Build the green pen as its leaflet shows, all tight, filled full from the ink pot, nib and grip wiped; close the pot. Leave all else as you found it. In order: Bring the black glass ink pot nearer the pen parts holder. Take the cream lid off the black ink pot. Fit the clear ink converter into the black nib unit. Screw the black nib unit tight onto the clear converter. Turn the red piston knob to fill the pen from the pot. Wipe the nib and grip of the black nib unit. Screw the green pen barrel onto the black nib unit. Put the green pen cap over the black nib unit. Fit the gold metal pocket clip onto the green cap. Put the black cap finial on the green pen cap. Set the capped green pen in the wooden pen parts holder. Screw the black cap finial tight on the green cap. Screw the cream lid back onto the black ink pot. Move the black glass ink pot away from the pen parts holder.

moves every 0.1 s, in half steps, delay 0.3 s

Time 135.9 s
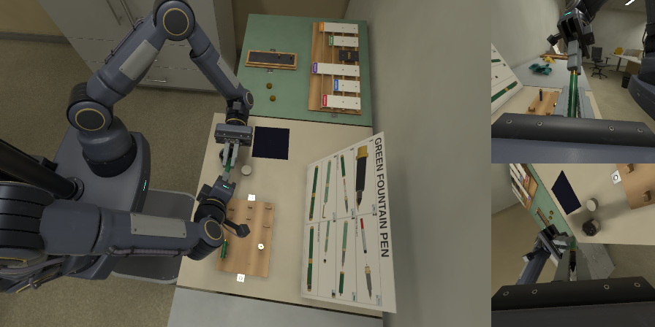C566 R474675322511557581451574454009e415583270 L475681331487500401401500513013e446614403

R499500498499496494500
R499500498496474464500
R499498498492450430500
R499498498488438411500e502502490
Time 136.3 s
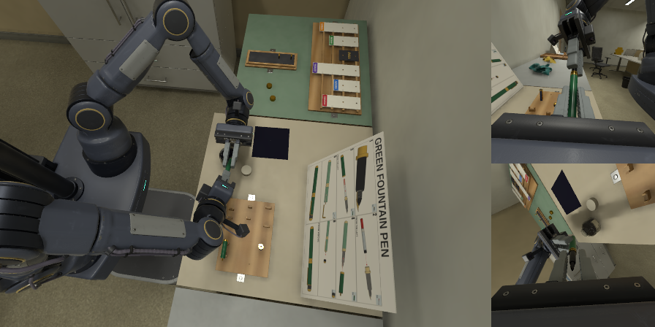C566 R474675322511557581453575454018e415583270 L476681331487500401401500513013e446614403

R498498500488436409500
R498498500488436411500
R499498498488436409500
R499500498488438409500
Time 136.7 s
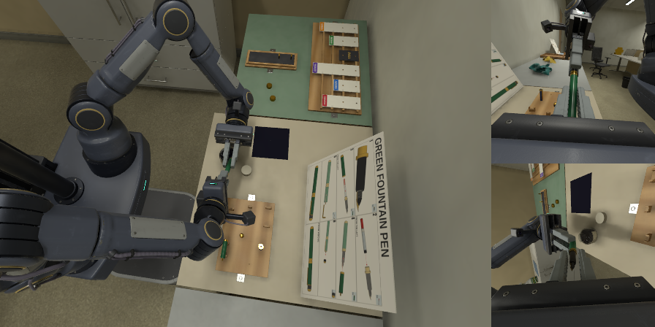C566 R474675322510557581519579442018e416583267 L476681331487500401401500513013e446614403

R496500499488436409500
R498498500488436411500
R498496500488436411500e503502486
R498498500488436409500
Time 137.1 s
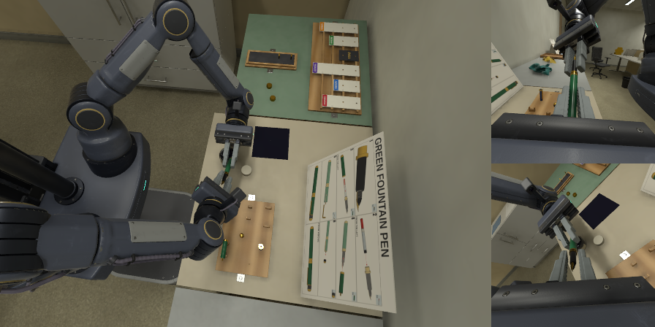C566 R474675322511557581584538462018e416584263 L476681331487500401401500513013e446614403

R496500499488436409500
R497500497488436409500
R499498498489436407500
R498498500489434407500
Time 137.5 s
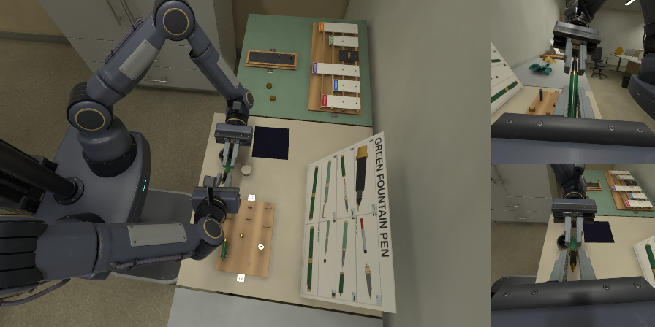C566 R474675322511558581597475505018e417584259 L476681331487500401401500513013e446614403

R498498500488434409500e504506484
R498498500486436409500
R498498500488438411500
R497498497488436411500
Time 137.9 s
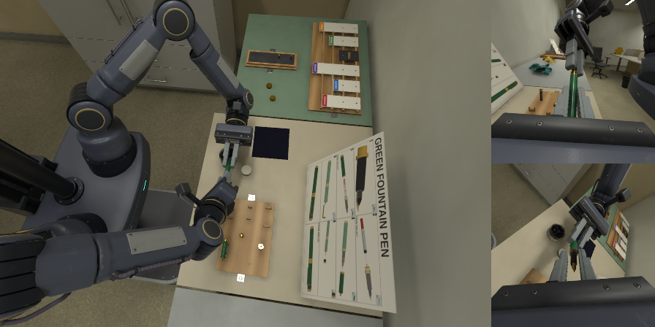C566 R474675322511557581557429542018e417585254 L476681331487500401401500513013e446614403

R499498498488434409500
R498498500488436409500
R498500500489440415500
R496500499492462445500
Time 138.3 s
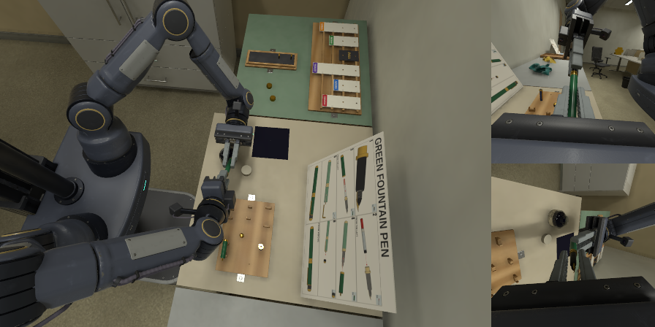C566 R474675322510557581481421558018e418586250 L476681331487500401401500513013e446614403

R499498498497486479500
hold
R498498500500500500489
hold
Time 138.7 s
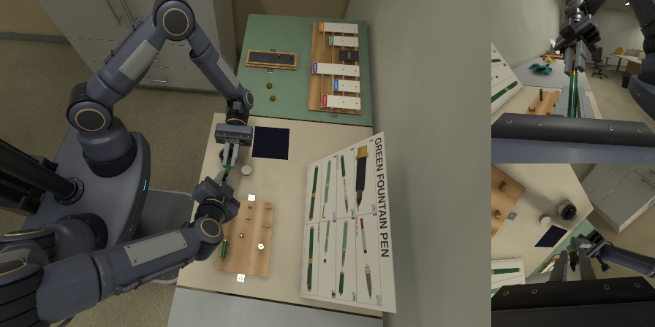C566 R474675322511558581429447547018e418588245 L476681331487500401401500513013e446614403

hold
hold
R498500500501504506500
R498500500506526536500e500494516
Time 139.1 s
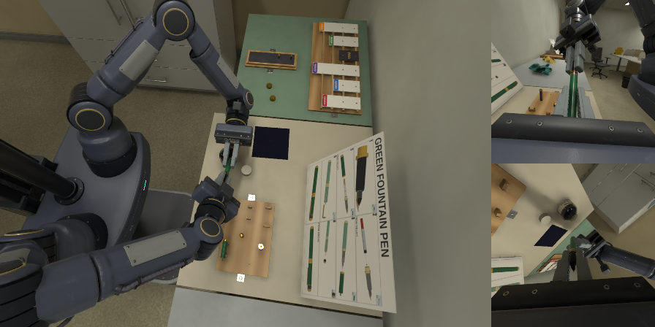C566 R474675322511558581429447547009e418588245 L476681331487500401401500513013e446614403

R496498499511550568497
R496498499511560585500
R498500500512562589500
R498500500512564591500
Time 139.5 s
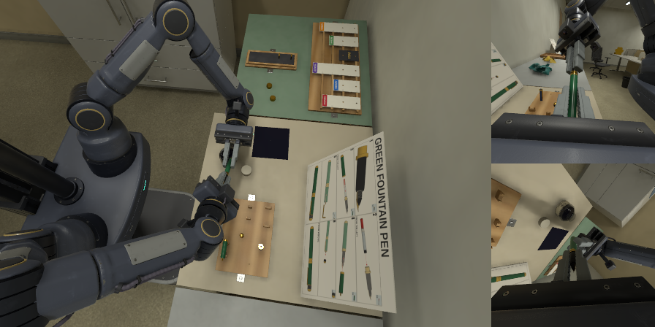C566 R474675322511557581446435553008e418588246 L476681331487500401401500513013e446614403

R498500500512564591500
R498498500512564591500
R498500500512564589500
R496500499512564591500e499494529
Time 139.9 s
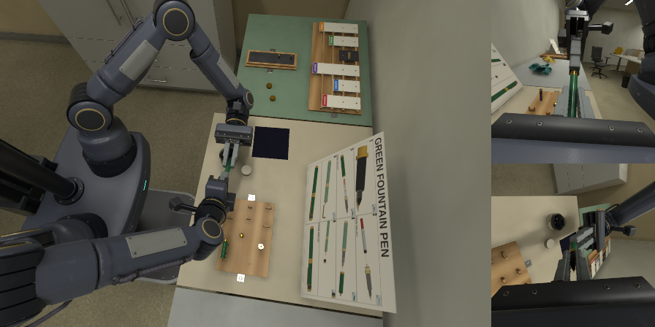C566 R474675322511558581522419554008e417586252 L476681331486500401401500514013e446614403

R496500499512564591500
R498500500512566591500
R498500500512564589500
R499500498512564591500
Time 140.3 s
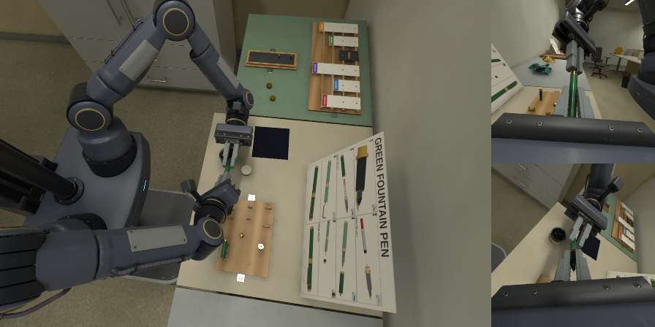C566 R474675322511557581585453522008e417585256 L475681331486500401401500514013e446614403

R497498497512562591500
R496498499512564591500e498498526
R496500499512564591500
R498500500512564591500
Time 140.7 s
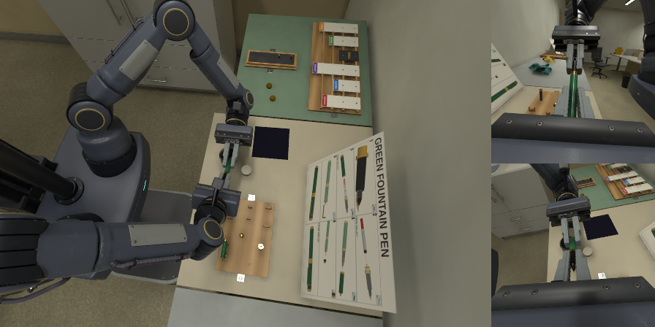C566 R474675322511557581596516476008e417584261 L476681331487500401401500513013e446614403

R498500500512564591500
R496498499512564591500
R496498499512562589500
R496500499512562591500e500502525
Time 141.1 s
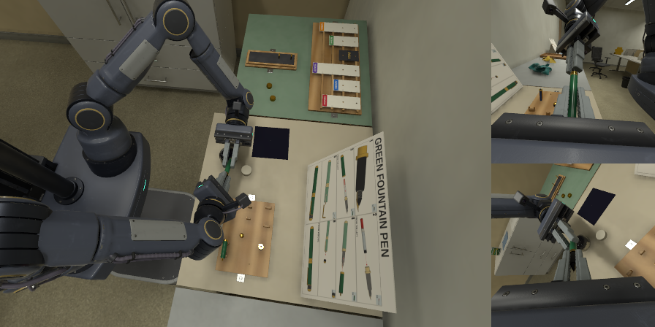C566 R474675322511557581537574443008e416583266 L476681331487500401401500513013e446613403

R498500500511560587500
R496498499508538555500
R496498499
hold
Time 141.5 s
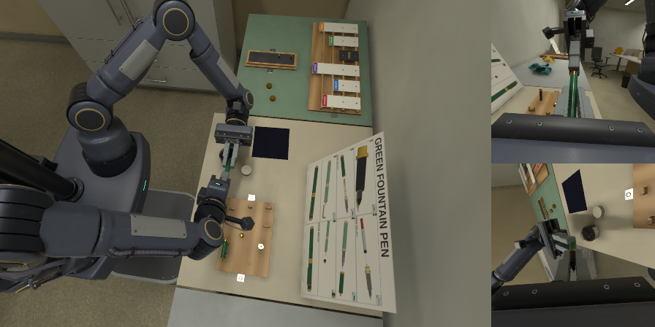C566 R474675322511557581469580448008e416583269 L475681331486500401401500514013e446613403

hold
R496498499500498500509
hold
hold
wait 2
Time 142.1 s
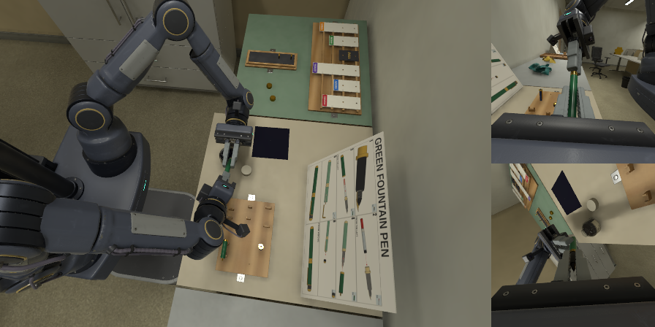C566 R474675322511557581451574454008e415583270 L475681331486500401401500514013e446614403

hold
R499500498496486481500
R499500498492462445500
R499498498490444420500
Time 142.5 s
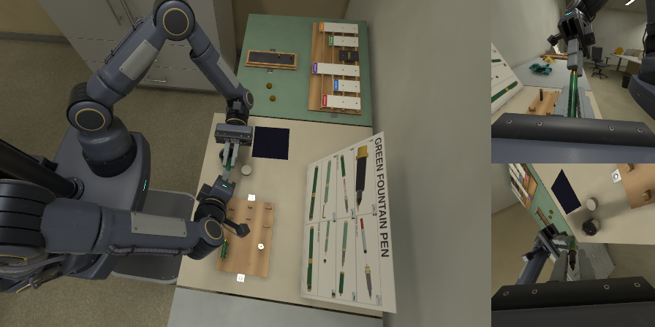C566 R474675322510557581451574454017e416583270 L476681331487500401401500513013e446614403

R499498498488436409500
R498498500488436409500e503502488
R498498500488436409500
R498498500488436411500
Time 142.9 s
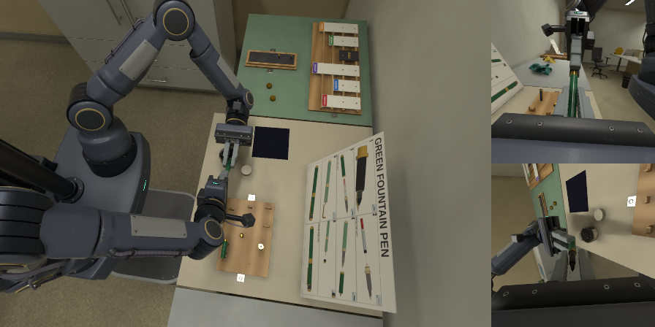C566 R474675322511558581510581442017e416583267 L476681331487500401401500513013e446614403

R499498498488436409500
R497498497488436409500
R497500497488436409500
R498498500488436411500e505504487
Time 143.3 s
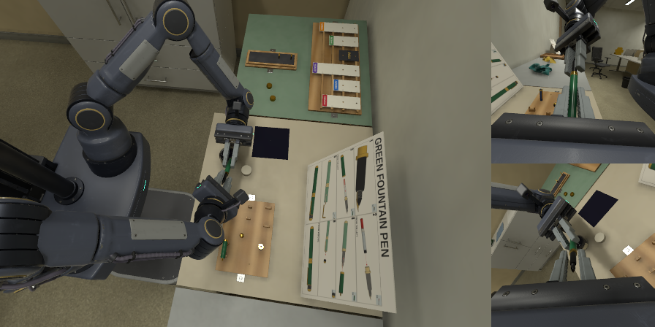C566 R474675322510558581578545458017e416583264 L476681331487500401401500513013e446614403

R498498500490438411500
R498498500488436409500
R497500497488436411500
R498498500488436409500
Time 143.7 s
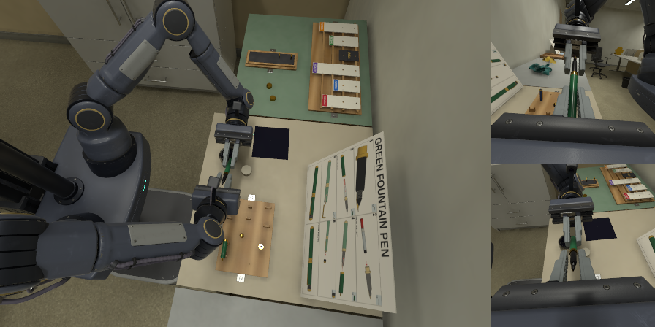C566 R474675322511558581599490494017e416584261 L476681331487500401401500513013e446614403

R498498500488436409500
R498498500488436409500e504506484
R499498498488436409500
R498498500488436409500
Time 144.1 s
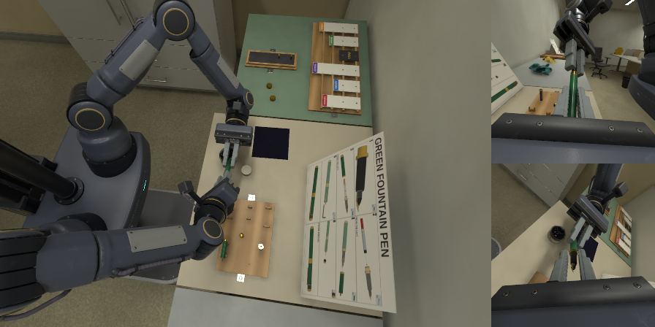C566 R474675322511557581565434538017e417585256 L476681331487500401401500513013e446614403

R497500497486436409500
R496498499486436409500
R498498500488436409500
R498498500492450430500
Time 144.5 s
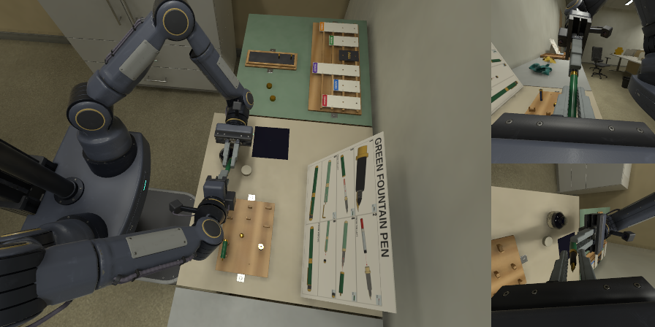C566 R474675322511557581491419558017e418586251 L476681331487500401401500513013e446614403

R499500498496474464500
hold
hold
R498498500500500500489
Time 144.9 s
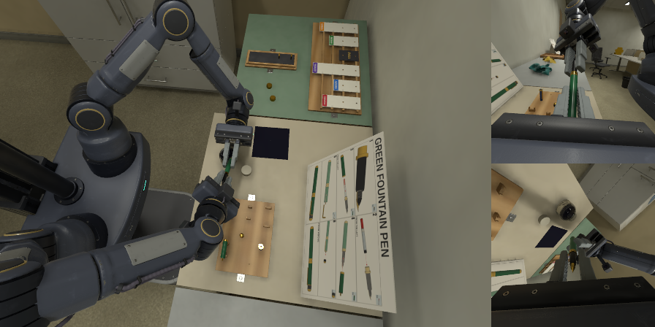C566 R474675322511557581429447547017e418588245 L476681331487500401401500513013e446614403

hold
hold
hold
hold
hold
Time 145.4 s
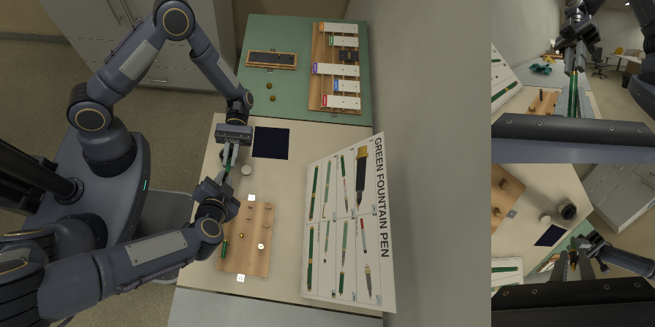C566 R474675322510557581429447546013e418588245 L476681331487500401401500513013e446614403

R496498499501514521497
R496498499508540555497
R498498500510558580497e497490530
R498500500512562589497
R498500500512562589497
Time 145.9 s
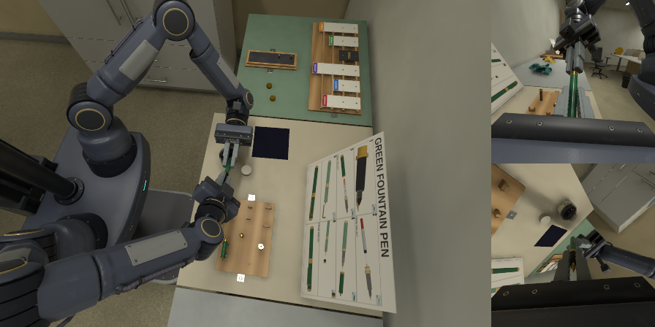C566 R474675322510557581433444548009e418588246 L476681331487500401401500513013e446614403

R498500500512564591497
R498498500512564589497
R496498499512564589497
R496500499512564589497
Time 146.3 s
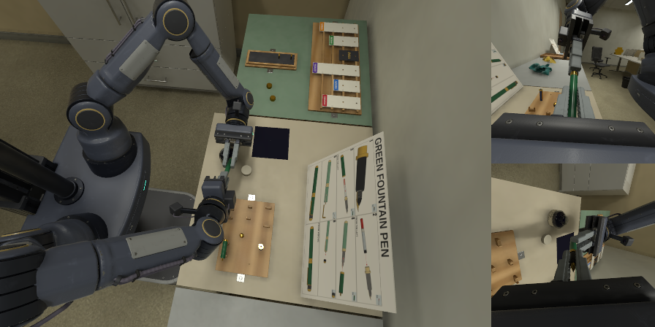C566 R474675322510557581502418557009e418586251 L476681331487500401401500513013e446614403

R498500500512564591497e499496531
R498500500512562589497
R498500500512562589500
R497500497512564591497
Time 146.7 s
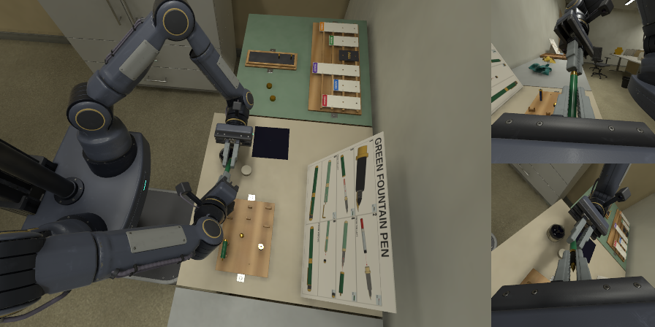C566 R474675322511557581580446527009e417584258 L475681331486500401401500514013e446614403

R497498497512564591497
R496500499512564589500
R498500500512564591500e500498527
R498500500511564593497
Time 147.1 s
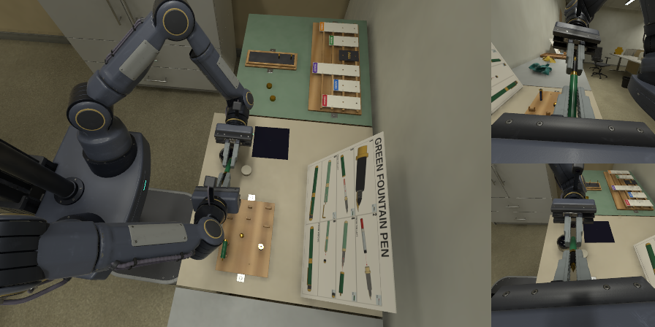C566 R474675322511557581598507482009e416584262 L475681331487500401401500513013e446614403

R498498500511564593500
R496500499512564591500
R496500499512564591497
R496500499512564591497
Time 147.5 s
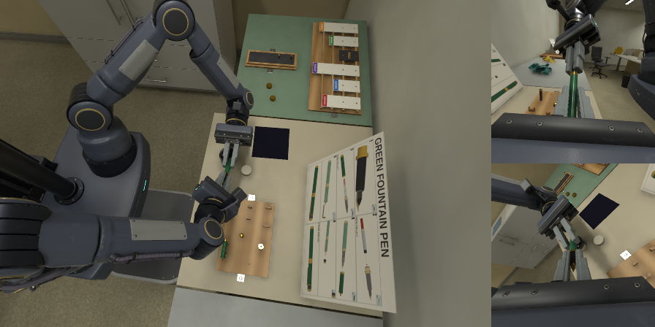C566 R474675322511557581555565447009e416583266 L476681331487500401401500513013e446614403

R496498499512564591497e499502522
R498498500510550572500
R499498498505526538500 L498498500499498498500
R499498498502508511497
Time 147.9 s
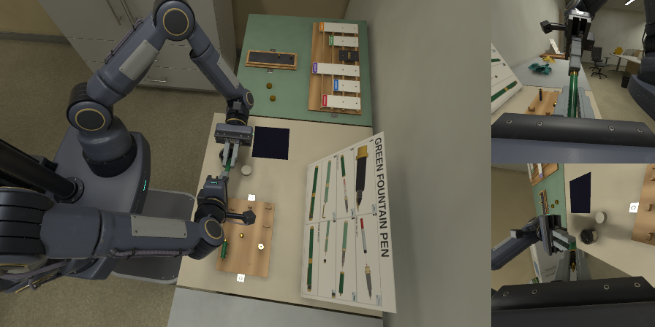C566 R474675322511557581489582444009e416583269 L475681331486500401401499514013e446614403

R499500498
hold
R499500498500502500515
hold
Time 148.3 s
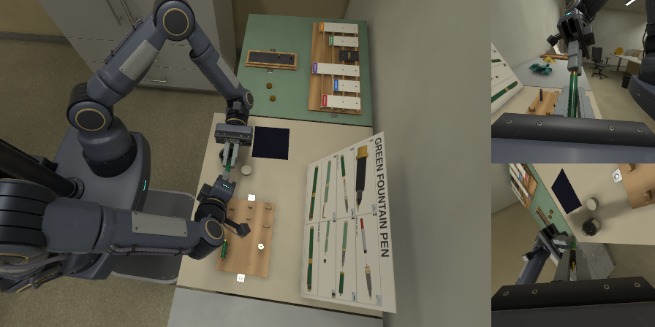C566 R474675323510557581451574454009e416583271 L476681331487500401401500513013e446614403

hold
hold
hold
hold
hold
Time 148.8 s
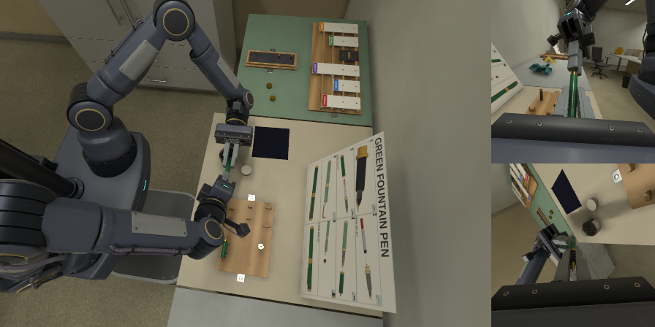C566 R474675323511557581451574454009e416583271 L476681331487500401401500513013e446614403

hold
R496490489
R493476470
R490462446499496494500
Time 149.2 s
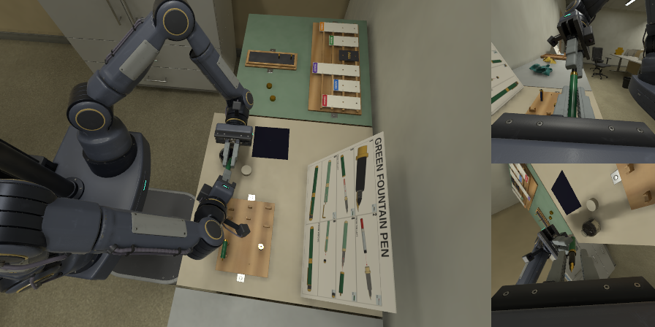C566 R474676322511557581451574454024e416583271 L476681331487499401401500513013e446614403

R489452425497488485500
R488462419495476468500
R489486417493466451500
R488512419493458443506
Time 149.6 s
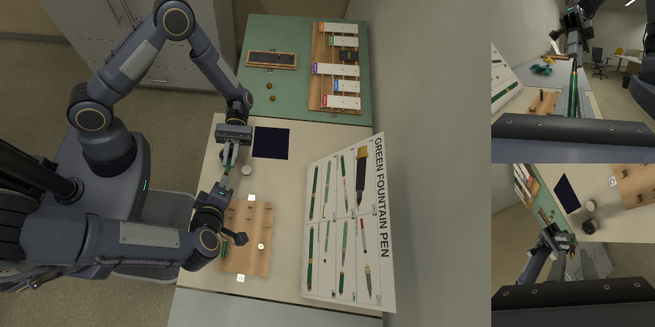C566 R473670315511557581454576453024e412581267 L476681331487499401401500513013e446614403

R490530422492454439500e521514464
R492542428492454437500e530520468
R493552435492456437500
R494558439492456439500
